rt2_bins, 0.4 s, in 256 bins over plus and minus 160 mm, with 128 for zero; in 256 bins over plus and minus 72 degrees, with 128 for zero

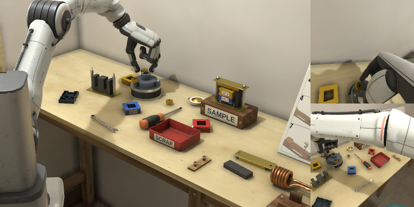R 712 -376 89, 2 0 -100, -1 -100 0, 16, tips 22 41 176, 22 94 178, 10 63 92, -14 58 82, -32 59 74. Base. Camera -1066 -263 799, 90 -8 -43, -8 -100 1

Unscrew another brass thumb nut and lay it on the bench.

0 127 127 127 128 129 89 221 128 127 129 128 128 128 127 128 131 127 129 133 130 125 136 128 128 128
